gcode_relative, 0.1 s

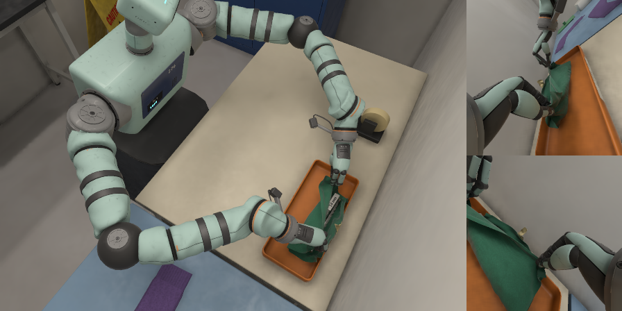R 692 -140 65, 26 19 -95, 94 18 29, 0, tips 9 40 104, 15 39 104, 1 42 107. L 661 36 70, 13 -23 -97, -46 85 -26, 0, tips 12 -32 105, 14 -42 105, 4 -38 105. Base. Camera 654 -457 883, -28 44 -85, 85 52 -1

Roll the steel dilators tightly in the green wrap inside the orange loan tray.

T1 G91 G1 X0.6 Y0.2 Z-0.3
T2 G91 G1 X2.1 Y-0.1 Z-0.7 A-0.2 B0.2 C1.2 S0.0
